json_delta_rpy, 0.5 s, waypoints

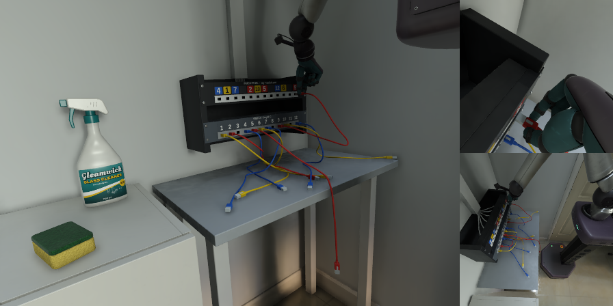R 602 -180 1053, 29 2 -96, 15 -99 3, 3, tips 15 33 125, 16 57 125, 6 45 62, -10 43 56, -22 42 51. Base. Camera -43 588 1031, 82 -53 -20, -56 -83 -8

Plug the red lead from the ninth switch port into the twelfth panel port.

{"arm": {"position": {"x": 6.3, "y": 0.7, "z": 0.5}, "grip": 0.00, "thumb": {"thumb_x": 1.9, "thumb_y": 12.3, "thumb_z": -3.5}, "index": {"index_x": 1.9, "index_y": -12.0, "index_z": -4.5}, "middle": {"middle_x": 0.0, "middle_y": 0.1, "middle_z": 0.0}, "ring": {"ring_x": -0.2, "ring_y": 0.2, "ring_z": -0.3}, "little": {"little_x": 0.6, "little_y": -0.4, "little_z": 0.3}}, "base": {"forward": -0.1, "left": 0.0, "turn_left": 0.0}}
